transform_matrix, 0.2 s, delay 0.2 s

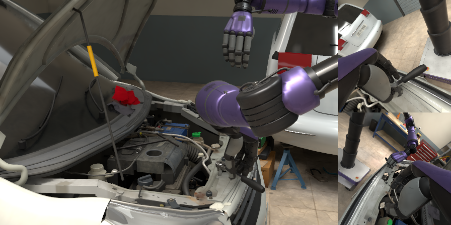R 598 -560 391, 0 0 -100, -1 100 0, 60, tips 26 38 217, 37 125 219, 7 125 219, -22 126 213, -48 130 191. L 555 -9 56, 6 -4 -100, 63 78 0, 30, tips 26 -53 217, 37 -108 219, 7 -109 219, -21 -107 212, -48 -108 192. Camera 442 1545 726, 23 -93 -27, -97 -24 1
right matrix: -1.000 -0.007 0.005 0.598 -0.007 1.000 0.001 -0.560 -0.005 0.001 -1.000 0.391; gripper: 0.060; thumb: 0.026 0.038 0.217; index: 0.037 0.125 0.219; middle: 0.007 0.125 0.219; ring: -0.022 0.126 0.213; little: -0.048 0.130 0.191
left matrix: -0.775 0.629 0.059 0.555 0.628 0.777 -0.044 -0.009 -0.074 0.003 -0.997 0.056; gripper: 0.030; thumb: 0.026 -0.053 0.217; index: 0.037 -0.108 0.219; middle: 0.007 -0.109 0.219; ring: -0.021 -0.107 0.212; little: -0.048 -0.108 0.192

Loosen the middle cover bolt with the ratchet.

right matrix: -1.000 -0.007 0.006 0.599 -0.007 1.000 0.000 -0.560 -0.006 0.000 -1.000 0.391; middle: 0.007 0.124 0.219; ring: -0.022 0.127 0.213; little: -0.049 0.129 0.191
left matrix: -0.777 0.629 0.017 0.526 0.629 0.777 -0.021 0.014 -0.027 -0.005 -1.000 0.047; gripper: 0.050; thumb: 0.026 -0.043 0.218; index: 0.037 -0.119 0.219; middle: 0.007 -0.120 0.220; ring: -0.021 -0.121 0.212; little: -0.048 -0.124 0.191
